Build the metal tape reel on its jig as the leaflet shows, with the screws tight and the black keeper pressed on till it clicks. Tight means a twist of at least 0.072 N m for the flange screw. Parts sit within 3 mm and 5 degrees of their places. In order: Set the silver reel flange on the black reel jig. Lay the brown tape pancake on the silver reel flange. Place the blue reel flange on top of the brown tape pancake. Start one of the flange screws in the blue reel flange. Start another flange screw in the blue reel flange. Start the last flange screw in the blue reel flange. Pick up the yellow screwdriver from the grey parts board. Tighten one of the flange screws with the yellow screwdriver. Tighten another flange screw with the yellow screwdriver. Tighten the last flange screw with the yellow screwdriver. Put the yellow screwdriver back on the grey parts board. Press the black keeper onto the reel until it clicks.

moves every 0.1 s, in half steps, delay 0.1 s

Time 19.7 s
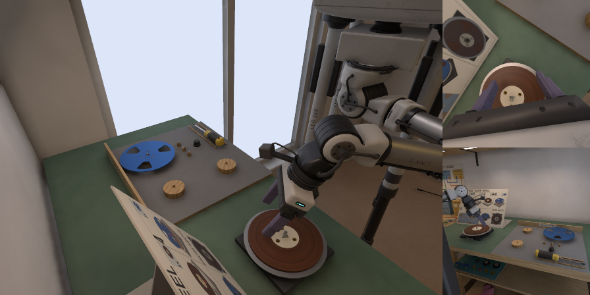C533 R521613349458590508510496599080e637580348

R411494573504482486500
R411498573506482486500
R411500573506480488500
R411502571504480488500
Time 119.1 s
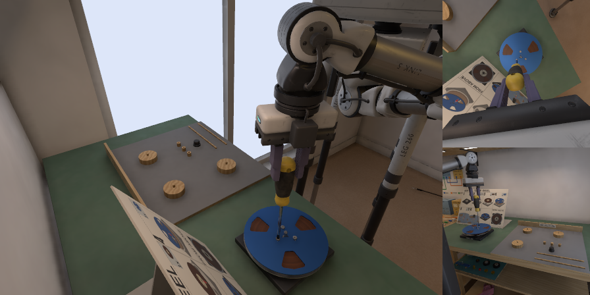C533 R528577338500600500600500494031e612548348

R498496500500562500500
R498490498500498502500
R500490498500436502500
R500494498498398500500
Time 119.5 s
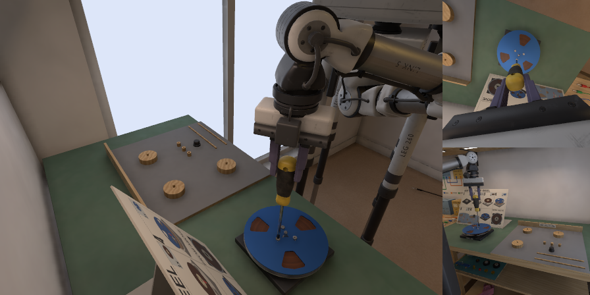C533 R528576338500600501592500461031e612547349

R500498498498378500500
R502498498500376500500
R504500498500374500500e508482510
R504500498500374500500e504494504
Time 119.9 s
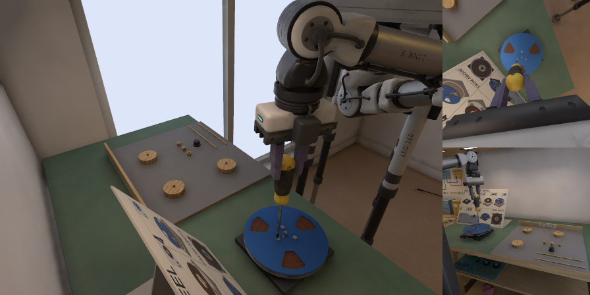C533 R528576338500600500593500538031e614540352

R502500498500374500500e504498502
R502498498500374500500e504496502
R502498500500374500500e502502498
R504500502498376500500e504498502
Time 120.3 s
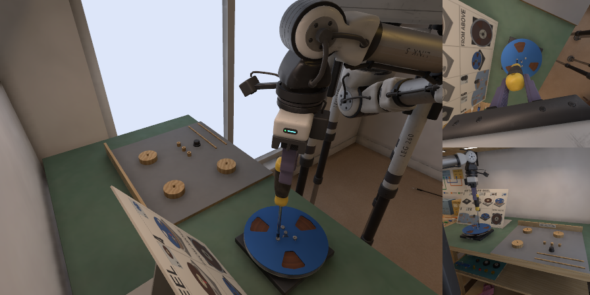C533 R528575337500600500528500596031e615539353

R504500502498376500500e502504500
R502500502500374500500e502500500
R502500502500374500500e500502498
R502500502500374498500e500502498
